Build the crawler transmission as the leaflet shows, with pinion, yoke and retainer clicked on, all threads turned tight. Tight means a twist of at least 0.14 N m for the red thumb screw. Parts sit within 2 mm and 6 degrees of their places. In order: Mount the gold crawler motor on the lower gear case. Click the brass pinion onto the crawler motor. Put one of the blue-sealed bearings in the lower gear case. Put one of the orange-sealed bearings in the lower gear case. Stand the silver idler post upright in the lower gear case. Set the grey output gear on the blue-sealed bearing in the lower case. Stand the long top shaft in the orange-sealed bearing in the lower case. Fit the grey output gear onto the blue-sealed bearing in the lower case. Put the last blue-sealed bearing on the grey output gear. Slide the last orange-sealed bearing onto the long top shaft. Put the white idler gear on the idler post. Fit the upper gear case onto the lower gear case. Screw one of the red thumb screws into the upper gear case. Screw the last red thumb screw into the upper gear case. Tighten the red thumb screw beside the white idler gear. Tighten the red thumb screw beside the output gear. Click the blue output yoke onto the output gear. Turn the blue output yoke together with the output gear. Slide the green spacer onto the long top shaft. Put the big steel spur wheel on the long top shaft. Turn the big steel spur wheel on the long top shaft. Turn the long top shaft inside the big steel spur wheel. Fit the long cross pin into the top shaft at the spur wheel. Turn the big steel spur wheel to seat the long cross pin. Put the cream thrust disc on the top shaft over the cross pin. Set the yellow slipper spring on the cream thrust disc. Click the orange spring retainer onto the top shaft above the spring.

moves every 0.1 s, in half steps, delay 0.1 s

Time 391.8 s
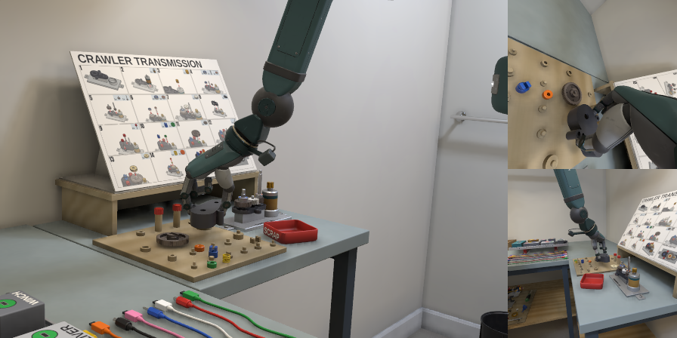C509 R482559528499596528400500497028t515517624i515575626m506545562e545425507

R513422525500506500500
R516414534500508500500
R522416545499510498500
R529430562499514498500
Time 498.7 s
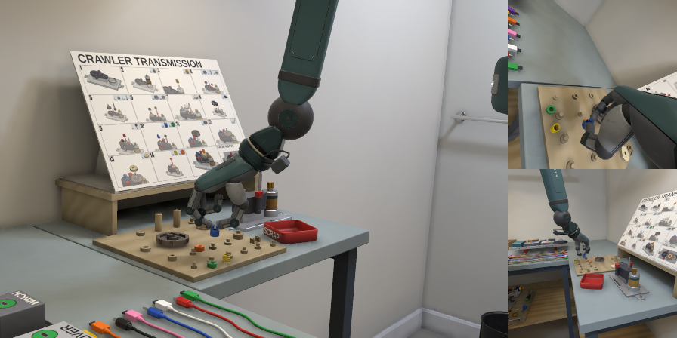C509 R488562505497600508400497509002t518534607i518558608m506545563e543425497

R514452594500520500500
R517462604500522500500
R518474610500524500500
R520484614500524500500
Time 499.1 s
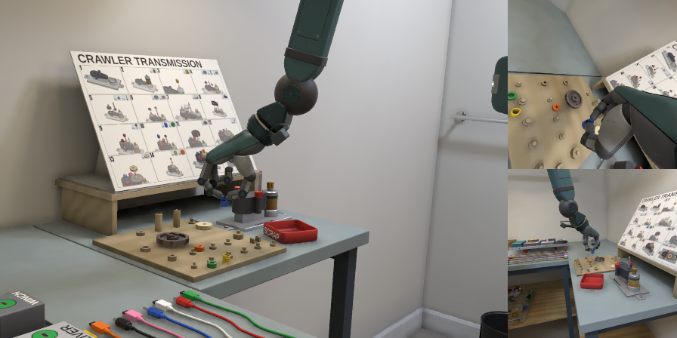C509 R492554525498600508403496524002t518534607i518558608m506545563e549419508

R519490617502522499500
R520494614502522499500
R520498609500522500500
R520500601500520500500
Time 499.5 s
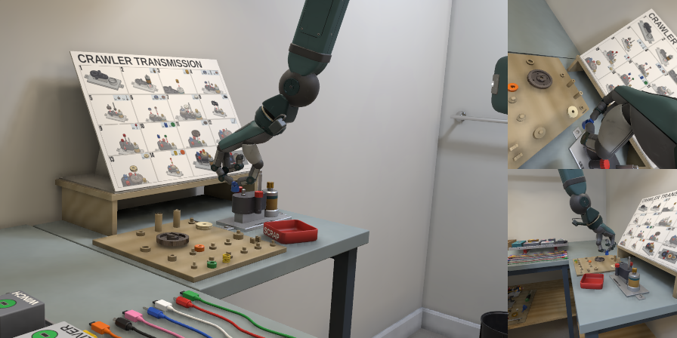C509 R496552548500600508408497540002t518534607i518558608m506545563e554419519

R515502583502514499500
R512504561502510499500
R510502540500508500500
R506500524
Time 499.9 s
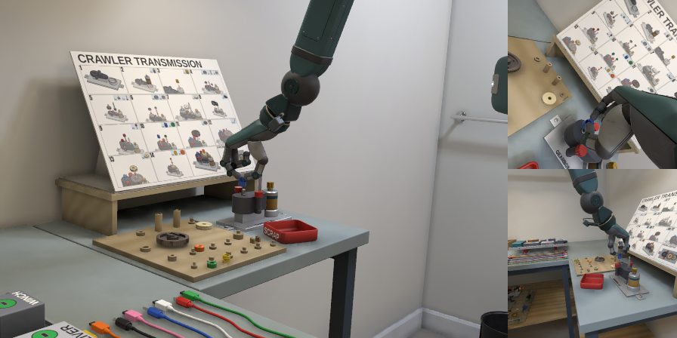C509 R498553561501600508412497547002t518534607i518558608m506545563e556421525

R502500512
hold
hold
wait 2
R500506500
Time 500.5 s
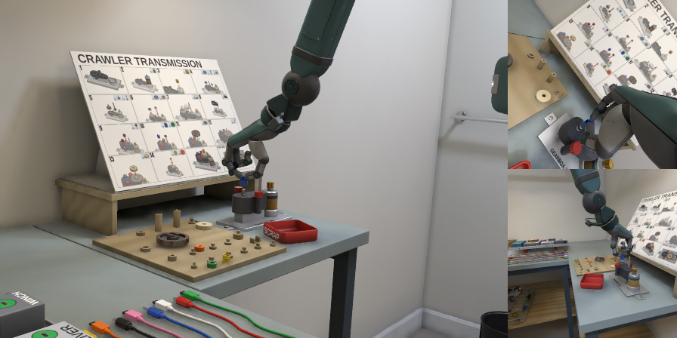C509 R498553563501600508412497548002t518534607i518558608m506545563e556422526

R500512500
R500516500
R500514500
hold
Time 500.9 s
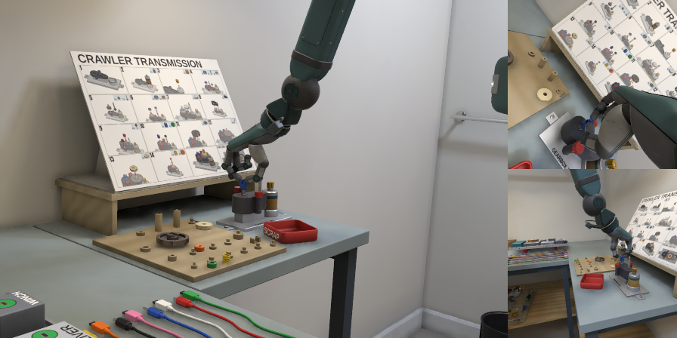C509 R498556563501600508412497548002t518534607i518558608m506545563e556424527

hold
hold
R501508502t501515491i503486492
R501516502t502519488i504483489
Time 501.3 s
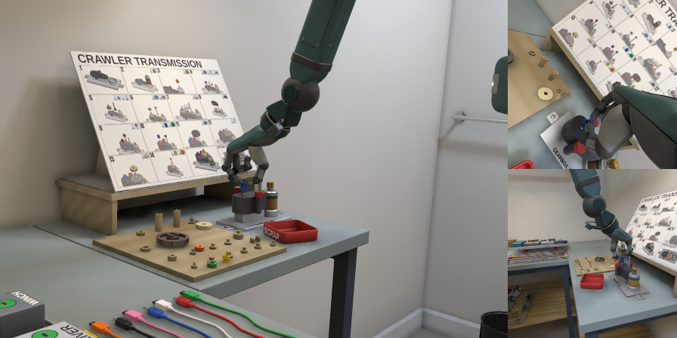C509 R498556563501600509412497548002t518534607i518557608m506545563e555425527

R500520500i504482488
R500520500t502521487
R502524499500500500500i504481488
R503530501i504481488
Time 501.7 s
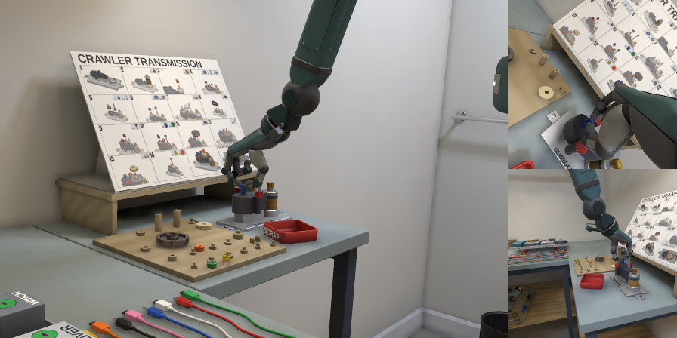C509 R498558563500600509412496548002t518534606i519558608m506545563e555426527

hold
R500522500
Rt503520489
hold
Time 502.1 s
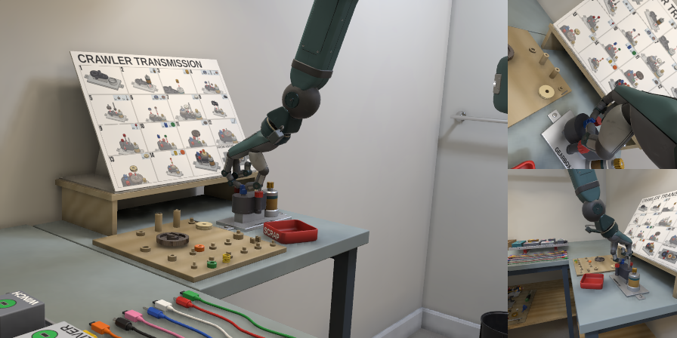C509 R498559563500600509413496548002t517534606i519558608m506545563e554427527

Rt503519490i504482489
R501516502t502515493i502485492
R501510502t502512495i502488494
R501504502t502511496i502489495
R500500500t501509496i500491496
R501498502t502508497
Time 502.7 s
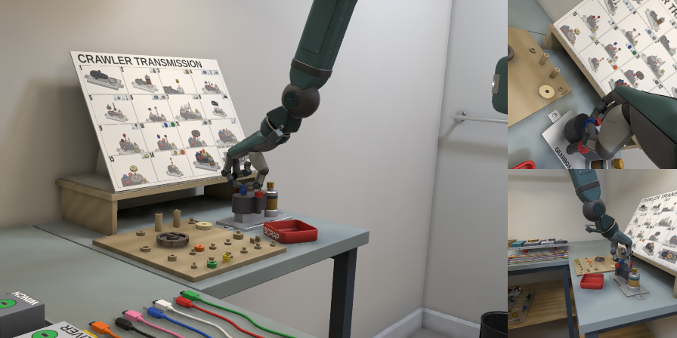C509 R498559563501600509412496548002t517534606i519557608m506545563e555427527

R503498501i500492496
Rt501507497i501493496
R501498502
hold
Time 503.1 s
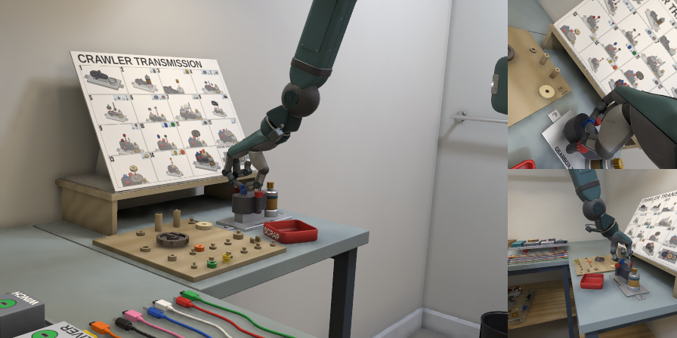C509 R499558563501600509412497548002t518534607i518557608m506545563e555426527

R500502500
Rt500506497
Ri501494497
hold
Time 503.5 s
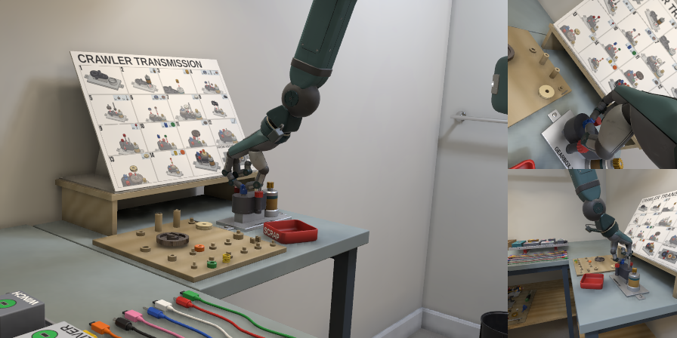C509 R499558563501600509412496548002t517534606i518557608m506545563e555426527

hold
R500498500498500496500t500508497i501492496
R498494501498498492500
R498496501502490492500t501508496i502492495
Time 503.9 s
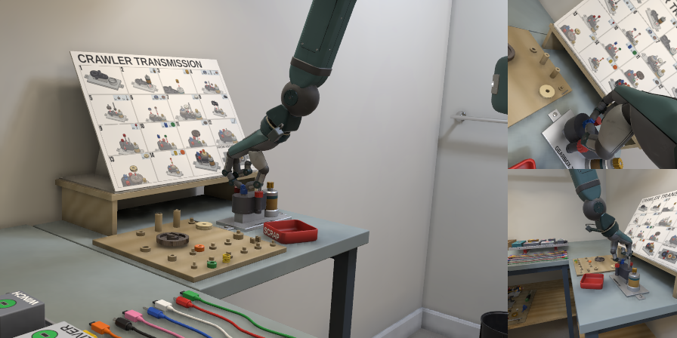C509 R499558563503600508412499548002t517534607i518557609m506545563e555426527

R498496501510484493500
R499498498515480494500
R499498498515478494500
R500498496515478494500
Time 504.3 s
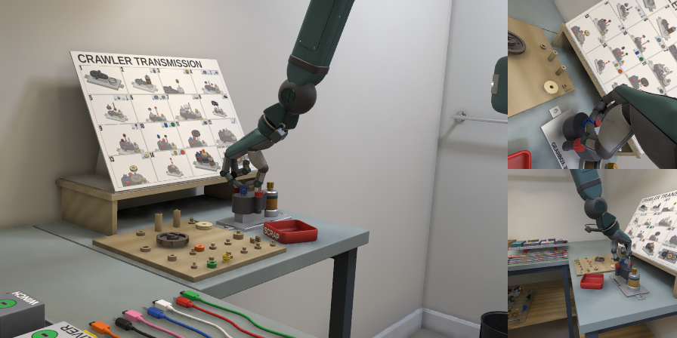C509 R499558563506598517406500535002t518534607i519557608m506545563e555426526

R498498496516478496500
R499498498516478496500
R501498497518478495500
R501498497519478497500
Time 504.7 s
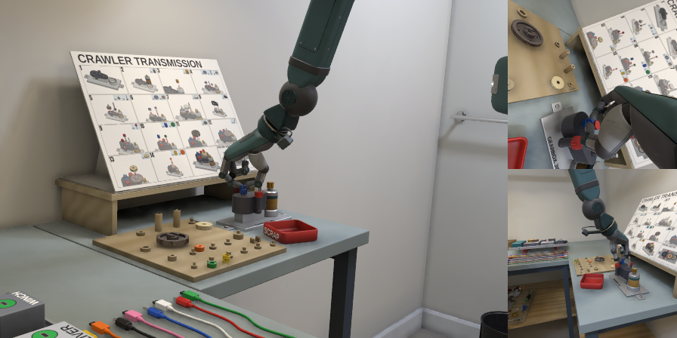C509 R498558563506595529402500520002t518534607i519557608m506545563e554426526

R501498497519478497500
R501498497520478499500
R501500497521478500500
R501500497522478499500
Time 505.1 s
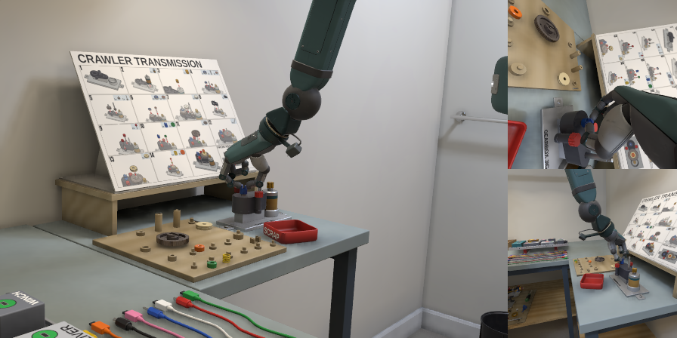C509 R498558563502590543400500505002t518534607i519557608m506545563e553427525

R501500497522478499500
R503500496526478502500
R503500496526480502500
R503500496517486502500t499509496i501492496
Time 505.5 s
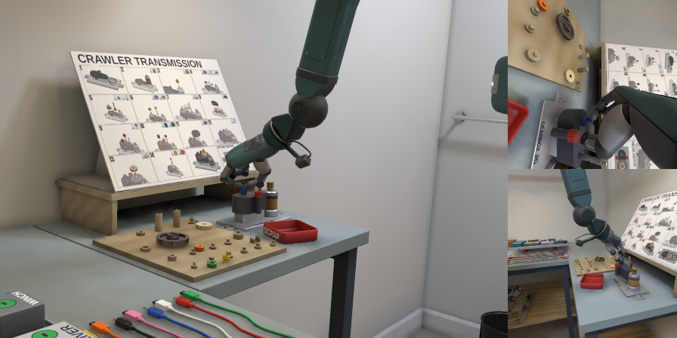C509 R498557563494581558401500490002t518534607i519557608m506545563e552428525

hold
hold
Rt499506497i501494497
Rt500502499i500498499
Rt500499500i500501500
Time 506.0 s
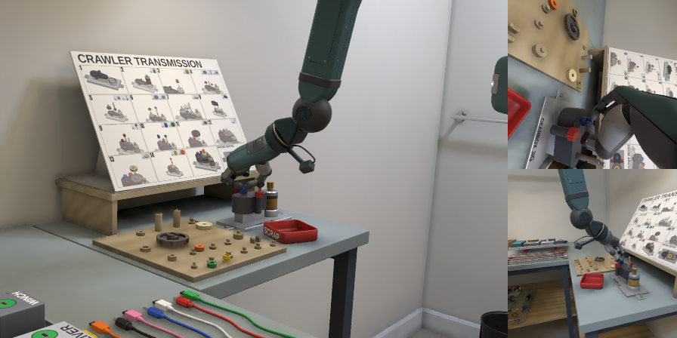C509 R498557563492579561401500488002t518534607i519557608m506545563e552429525

Rt501496501i500503500
Rt500495500i500504499
R500500500500500500500
Rt500500499i500503500m500500501
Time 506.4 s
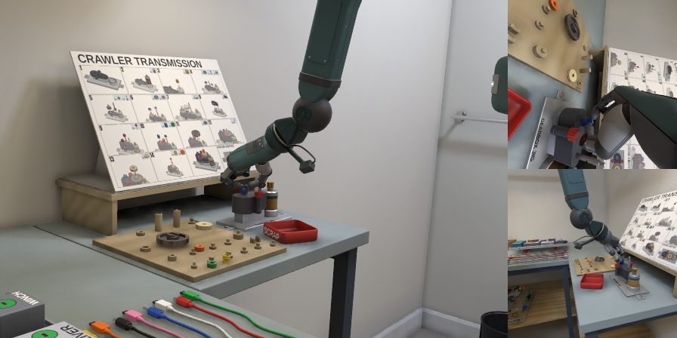C509 R498557563492579561401500488008t518530607i519561608m506545563e552429524

Ri499502500m500499505
Rm500500506
R500490500m500500506
R500480500m500500506
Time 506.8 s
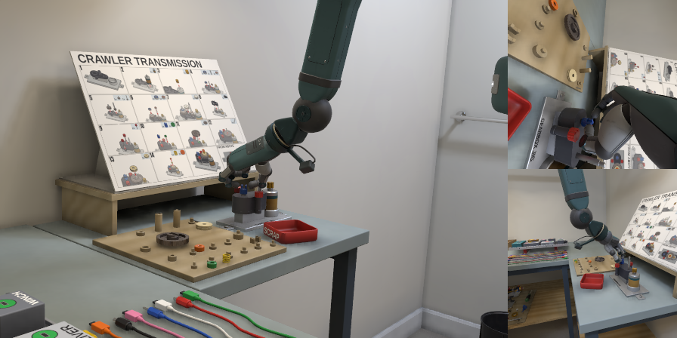C509 R498557563492579561401500488009t518530606i518563608m506544569e552428524

R500476500m500499505
R502480499m500500502
R500486500m500500502
hold
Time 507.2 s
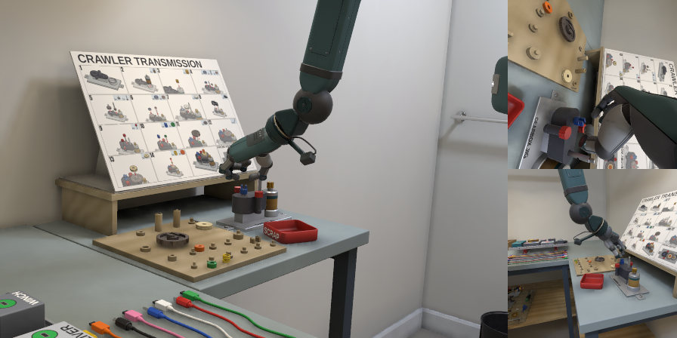C509 R498552563492579560401500488008t518530606i518564608m506544573e553425524

hold
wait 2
R501500502495504503500
R501500502489510506500
R499500503483516507500
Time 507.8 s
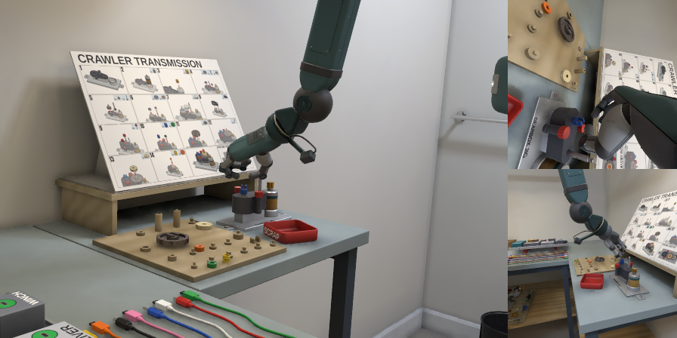C509 R498552563493580559401498490008t518530606i518564608m506544574e554424524

R499500503480520509500
R501500502479522511500
R501500502479522511500
R501500502481520510500
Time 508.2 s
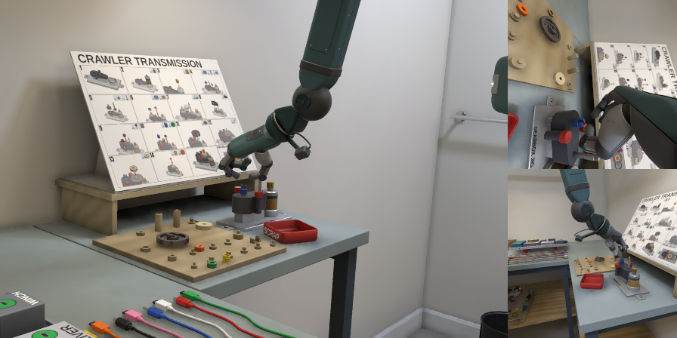C509 R499553563494588548401491505008t518530606i518564608m506544574e554424525

R499500503481520510500
R499500503479522511500
R501500502479522511500
R501500502481522510500
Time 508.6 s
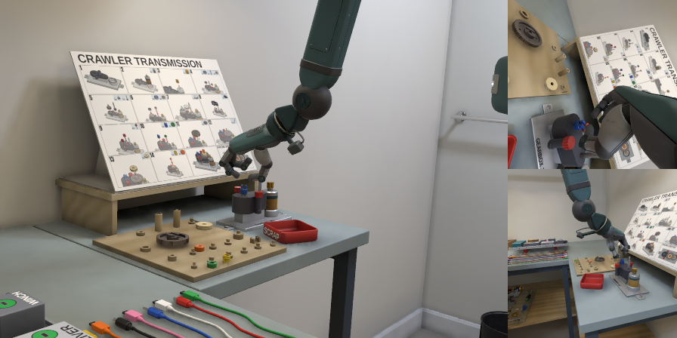C509 R498553563494593536403485522008t518530606i518564608m506544574e555424525

R502502504481522510500
R500502504481522510500
R501502502481522510500
R501500502481522510500
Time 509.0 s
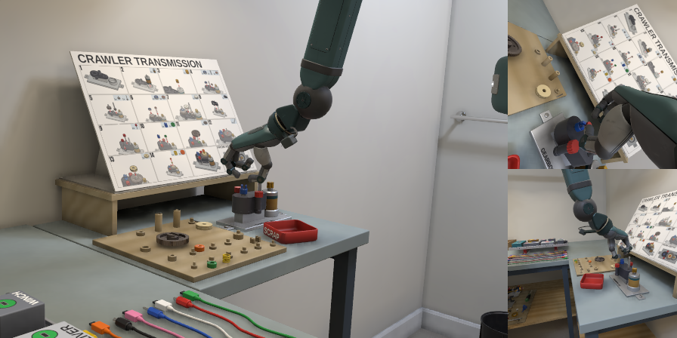C509 R498554563491597523409482539008t518530606i518564608m506544574e555424526

R503502501481522510500
R501502502481522510500
R501502502481522510500
R501500502481522510500
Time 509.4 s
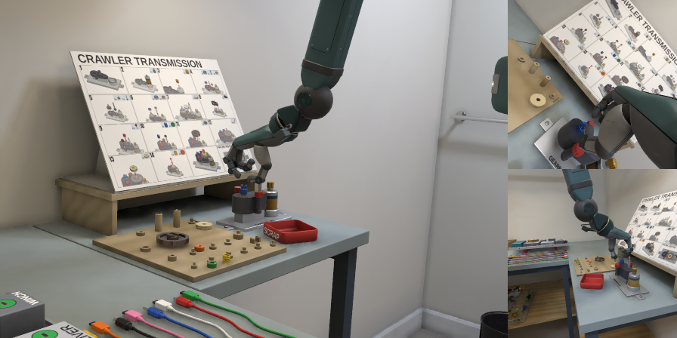C509 R498554563486598511418482555008t518530606i518564608m506544574e556424527

R501500502481522510500
R502502504481522510500
R504502503481522510500
R503502501481522510500
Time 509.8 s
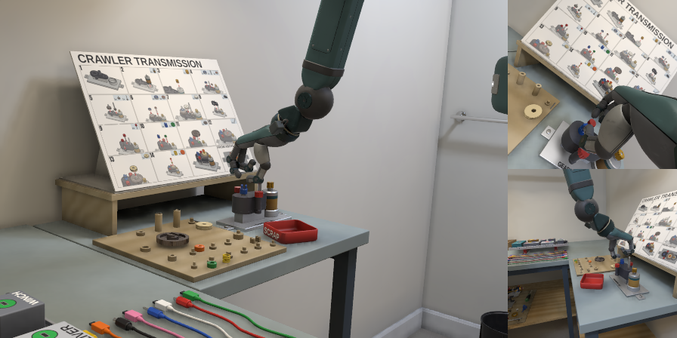C509 R498554563480598500430485569008t518530606i518564608m506544574e556425528

R501502502481522510500
R501502502482522512500
R503502501482522512500
R503502501481522510500
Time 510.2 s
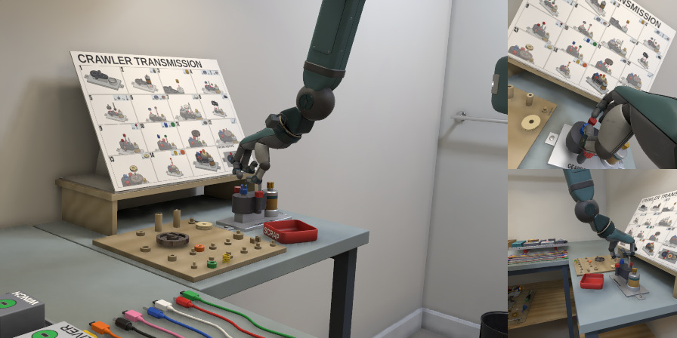C509 R498554562471595491443490581008t518530606i518564608m506544574e556425529

R503502501481522510500
R501502502482522509500
R501504502484518509500
R501512502489512506500
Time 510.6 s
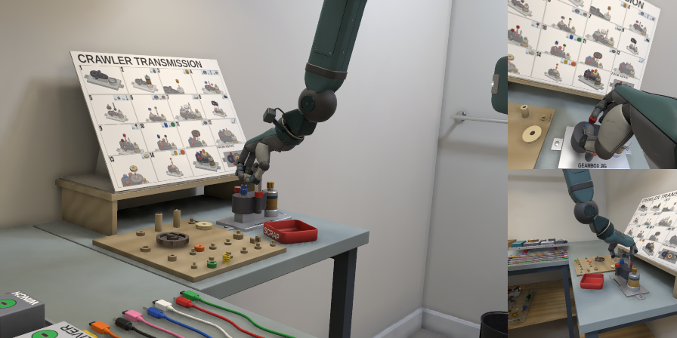C509 R498555562462591484457498590008t518530606i518564608m506544574e557426529

R503518501495506503500
R500514500
hold
R500500500
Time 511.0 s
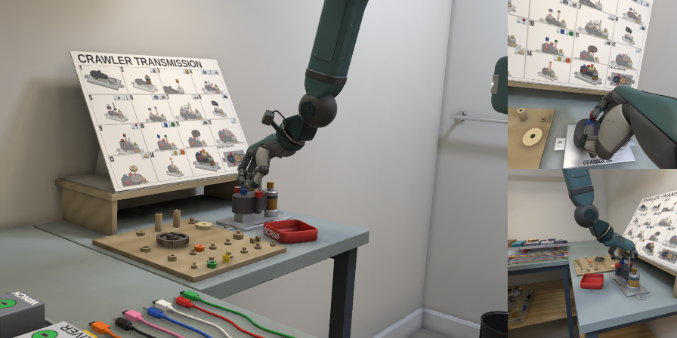C509 R498557562460590482461500592008t518530606i518564608m506544574e556428530

hold
Rt500505500i501495500
hold
Ri500495500
Rt499498500i500495500
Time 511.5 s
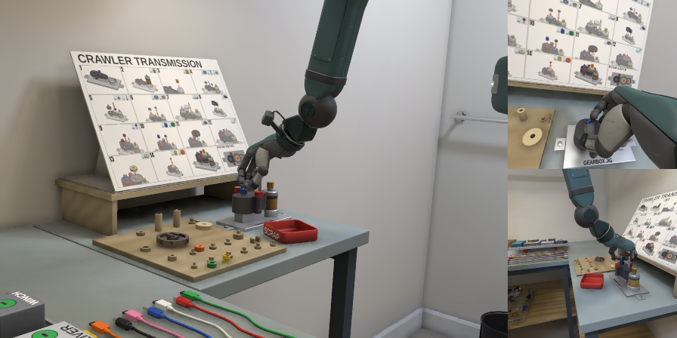C509 R498557562460590483461500592003t518534607i519559608m506544574e556428530

Ri500495500
Ri500499500
Rt500502499i500499499m500500499
Rt500503498i500499498m500500497
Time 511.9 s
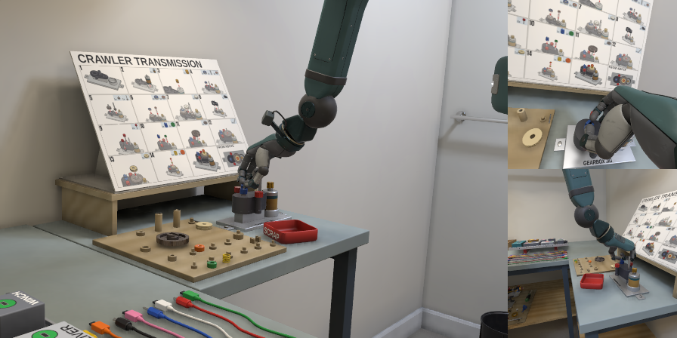C509 R498557562460590483461500592003t517531607i519556608m506544574e556428530

Rt501504498i501497498
R500498500503492494500m500500497
R498498501507486487500t500502500m500500497
R497498499509482484500i500497499m500500497
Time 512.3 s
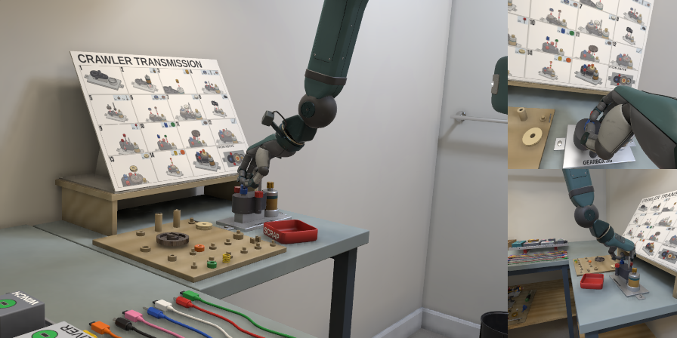C509 R498557562463591483458500591000t518534606i519556607m507544571e556427530

R497498499509480484500t500503499m500500497
R497498499509480484500i500496499m500500497
R498500501510480485500m500500497
R497500499509480486500t500504498m500500497
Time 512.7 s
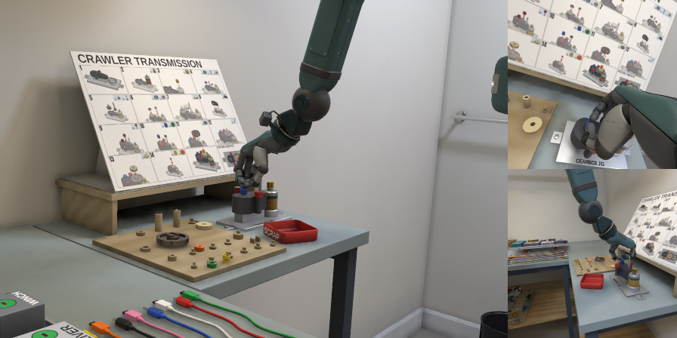C509 R498557562476596484445500584000t518534606i519555608m507544567e556426529

R497500499509480486500i501496498
R497500499510480488500t500505498i501495498m500501498
R497500499510480490500m500501498
R499500498510480490500
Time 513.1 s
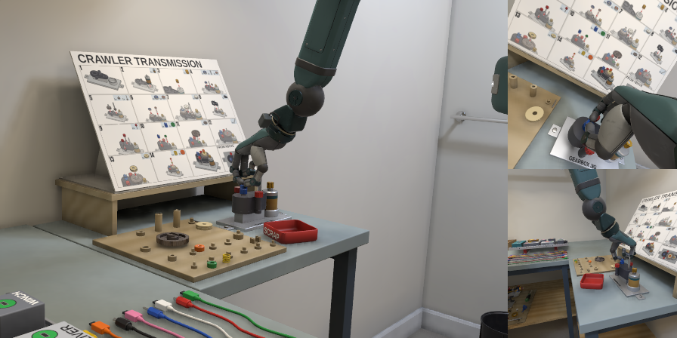C509 R498557563487598489434500575001t518534607i519555608m507545564e556426528

R499500498510480490500i501495497
R499500498510480490500t500506497
R497500499509482491500
R500500500506488494500
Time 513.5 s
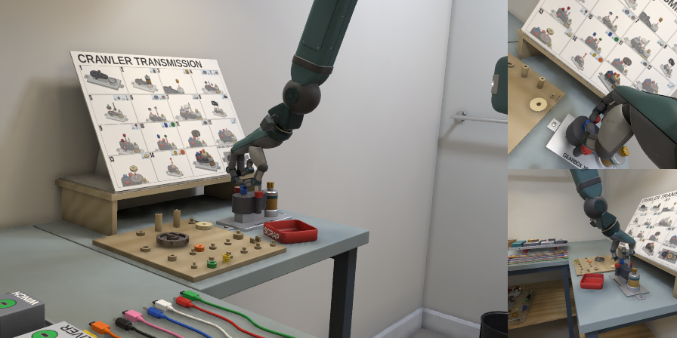C509 R498557562495600495424500565001t518534607i519555608m507545563e556425528

R500500500
hold
Ri501494497
Rt501505498i501496498
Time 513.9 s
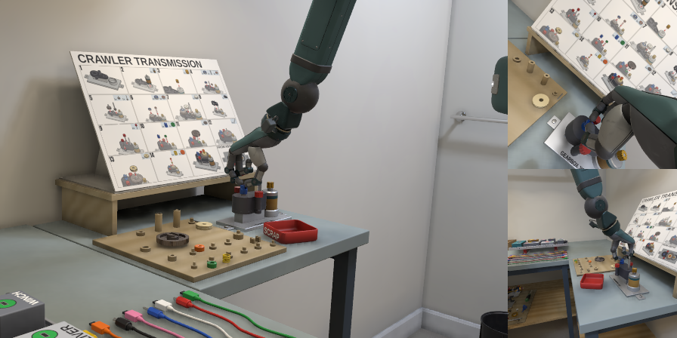C509 R498557562497600497422500562001t518534607i519555608m507545563e556425528

Rt500502499i500498499
Rt500499500i500501500
Rt500496500i500503500
Rt500494500i500506500
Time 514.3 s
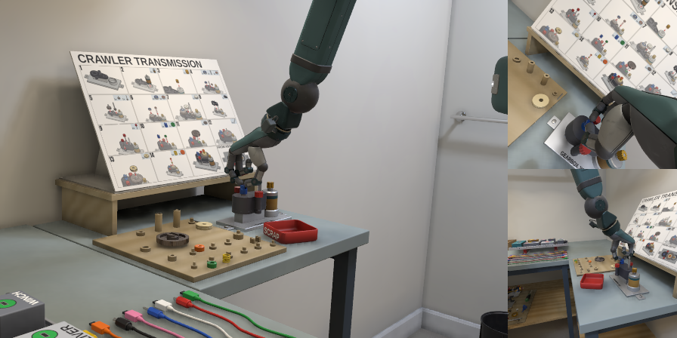C509 R498557562497600497422500562001t518534607i519555608m507545563e556425528

Rt500497500i499508500m500499505
Rm500499506
Rt500501500i499503500m500500506
R501498502t500501500m500500506
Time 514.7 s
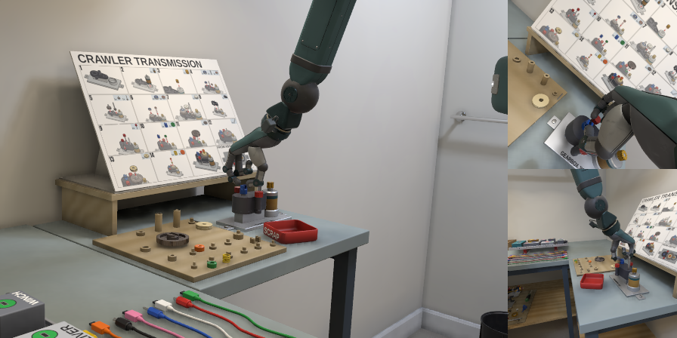C509 R498557562497600497422500562009t518530607i518563608m507544568e556425528

R504488503500502500500m500500505
R506478506
R510478510500502500500m500500502
R513484511500504500500
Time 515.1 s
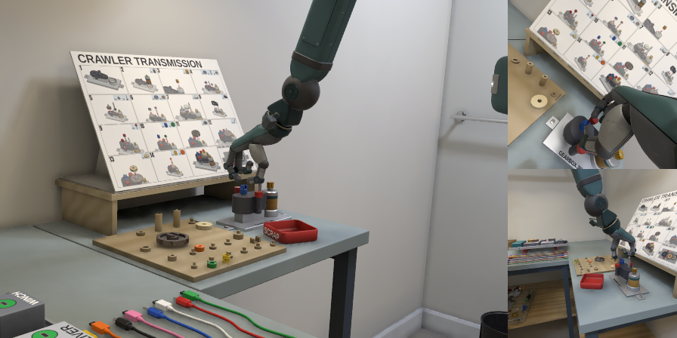C509 R499554563497600497422500563008t518530607i518563608m507544573e557423528

R508492507
R502496504
hold
hold
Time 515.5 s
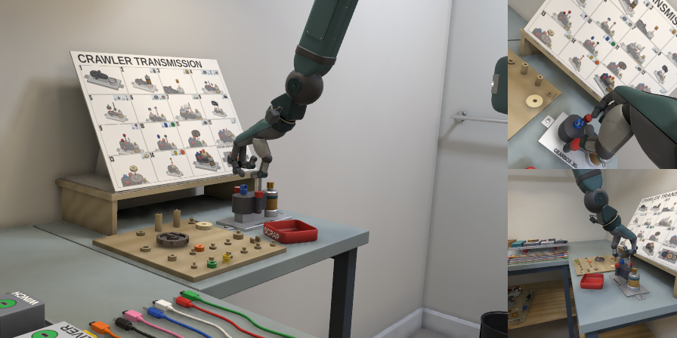C509 R501553565497600496423500564008t518530607i518563608m507544574e558422528

hold
R497498477500496500500t500499500i500501500
R492496452500492500500
R488496422501486502500
R486498401501482502500
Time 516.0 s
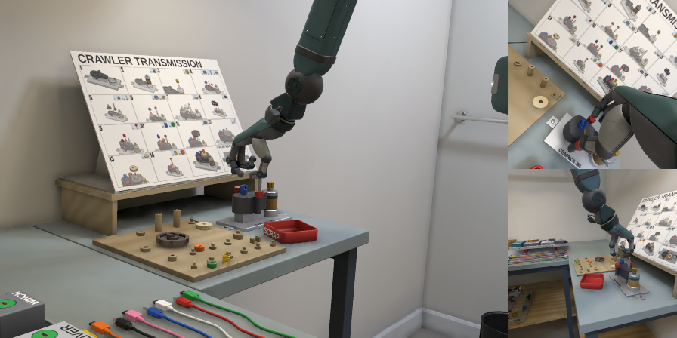C509 R500552559497600496421500561009t518530607i518564608m507544574e556420524

R483500389499480503500
R482500385498480501500
R482502382498478501500
R481504381498478501500
